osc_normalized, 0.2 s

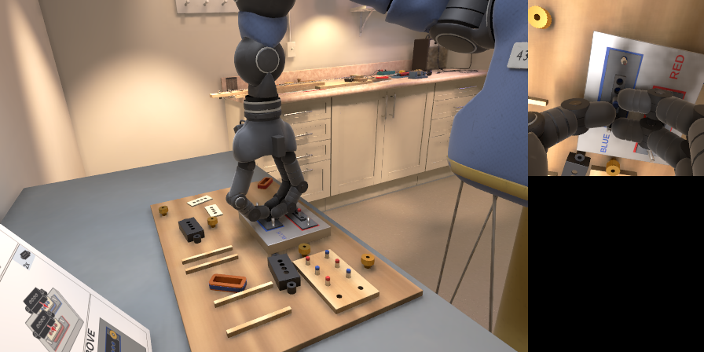R 576 -167 41, 0 0 -100, -98 -21 0, 0, tips 0 -12 159, 15 11 160, -15 7 159. Camera 749 333 319, -30 -89 -36, -94 34 -6

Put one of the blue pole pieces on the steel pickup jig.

[0.000, 0.000, 0.000, 0.000, 0.000, 0.000, 0.93, 0.000, -0.017, 0.001, 0.000, 0.020, 0.001, 0.000, 0.016, 0.000]
